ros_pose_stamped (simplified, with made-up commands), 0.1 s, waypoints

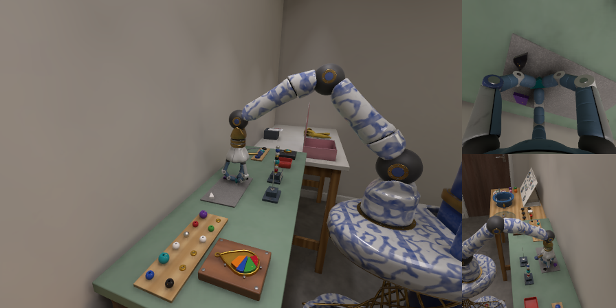R 572 -81 13, 0 -1 -100, 20 98 -1, 14, tips 0 -15 133, 13 7 134, -13 8 134. Base. Camera 397 710 405, 24 -92 -32, -97 -25 1
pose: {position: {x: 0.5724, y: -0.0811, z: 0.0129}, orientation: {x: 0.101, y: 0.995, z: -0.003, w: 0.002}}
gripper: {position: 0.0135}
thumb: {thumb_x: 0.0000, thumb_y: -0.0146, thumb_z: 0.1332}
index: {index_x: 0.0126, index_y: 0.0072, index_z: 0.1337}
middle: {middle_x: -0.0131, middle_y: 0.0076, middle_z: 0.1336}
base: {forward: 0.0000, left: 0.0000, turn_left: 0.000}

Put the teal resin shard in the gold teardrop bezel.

pose: {position: {x: 0.5725, y: -0.0811, z: 0.0130}, orientation: {x: 0.105, y: 0.994, z: -0.003, w: 0.002}}
gripper: {position: 0.0000}
thumb: {thumb_x: 0.0000, thumb_y: -0.0127, thumb_z: 0.1312}
index: {index_x: 0.0090, index_y: 0.0051, index_z: 0.1307}
middle: {middle_x: -0.0091, middle_y: 0.0056, middle_z: 0.1305}
base: {forward: 0.0006, left: 0.0005, turn_left: 0.000}
